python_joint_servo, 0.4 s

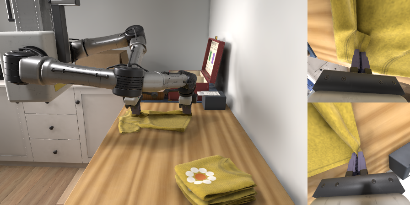R joints 83 11 -95 61 95 -63 -113, 657 14 38, 10 33 -94, 30 89 34, 4. L joints 104 5 -121 109 91 -78 82, 413 18 37, 11 32 -94, -29 -89 -34, 3. Torso joints 338. Base. Camera 496 -1065 427, 0 95 -31, 100 -1 -1
right.servo_j([1.455, 0.185, -1.654, 1.064, 1.664, -1.099, -1.979])
right.gripper.move(0.004)
left.servo_j([1.811, 0.091, -2.104, 1.909, 1.594, -1.359, 1.433])
left.gripper.move(0.003)
torso.move(0.338)
base.move(0.000, 0.000, 0.000)

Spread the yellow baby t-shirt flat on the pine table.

right.servo_j([1.460, 0.178, -1.664, 1.058, 1.657, -1.113, -1.973])
right.gripper.move(0.000)
left.servo_j([1.805, 0.097, -2.099, 1.909, 1.590, -1.348, 1.430])
left.gripper.move(0.000)
